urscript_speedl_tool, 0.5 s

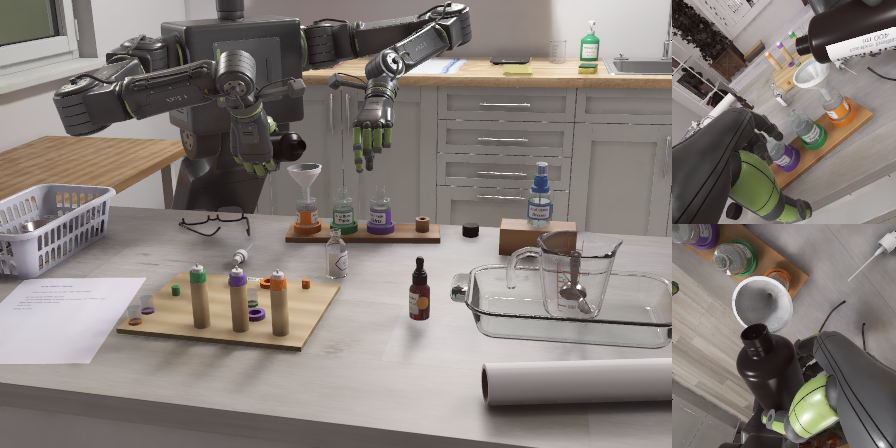R -133 351 1496, 17 32 93, -5 95 -32, 48, tips 16 16 124, 22 79 125, 4 80 126, -13 76 122, -28 72 109. L 46 397 1512, -5 98 -21, 24 21 95, 54, tips 15 0 124, 15 -93 125, 6 -44 74, -10 -40 66, -21 -39 60. Base. Camera 512, -1 32 95, 100 3 0

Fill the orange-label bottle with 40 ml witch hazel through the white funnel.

speedl(in_tool([0.000, -0.013, -0.005, 0.15, -0.06, 0.18]), a=5) # right
rq_move(166) # right
set_thumb([0.000, 0.000, 0.000]) # right
set_index([0.000, 0.000, 0.000]) # right
set_middle([0.000, 0.000, 0.000]) # right
set_ring([0.000, 0.000, 0.000]) # right
set_little([0.000, 0.000, 0.000]) # right
speedl(in_tool([0.000, 0.000, 0.000, 0.00, 0.00, 0.00]), a=5) # left
rq_move(113) # left
set_thumb([0.000, 0.000, 0.000]) # left
set_index([0.000, 0.000, 0.000]) # left
set_middle([0.000, 0.000, 0.000]) # left
set_ring([0.000, 0.000, 0.000]) # left
set_little([0.000, 0.000, 0.000]) # left
set_base([0.000, 0.000, 0.000])
